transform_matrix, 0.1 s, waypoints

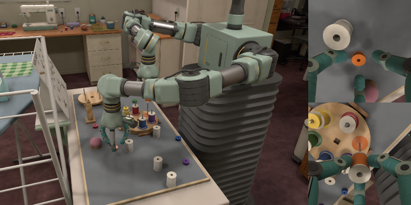R 402 -28 138, 0 0 -100, -99 -10 0, 26, tips 0 -21 146, 19 10 146, -18 10 145. L 593 146 45, 0 0 -100, 31 95 0, 43, tips 0 30 147, 25 -15 147, -26 -15 147. Base. Camera 723 910 638, -31 -82 -48, -94 34 2
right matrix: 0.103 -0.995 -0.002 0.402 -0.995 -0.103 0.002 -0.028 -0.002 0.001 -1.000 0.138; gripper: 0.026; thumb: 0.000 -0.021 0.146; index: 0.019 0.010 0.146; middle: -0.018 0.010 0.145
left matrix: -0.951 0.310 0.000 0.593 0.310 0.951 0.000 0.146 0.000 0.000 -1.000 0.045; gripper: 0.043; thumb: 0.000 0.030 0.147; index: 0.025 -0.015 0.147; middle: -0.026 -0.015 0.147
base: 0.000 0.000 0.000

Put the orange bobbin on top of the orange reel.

right matrix: 0.102 -0.995 -0.002 0.403 -0.995 -0.102 0.003 -0.031 -0.003 0.001 -1.000 0.138; gripper: 0.010; thumb: 0.000 -0.016 0.144; index: 0.012 0.006 0.143; middle: -0.013 0.008 0.143
left matrix: -0.951 0.310 0.006 0.592 0.310 0.951 0.003 0.144 -0.005 0.005 -1.000 0.045; index: 0.026 -0.014 0.147
base: 0.000 0.001 0.001
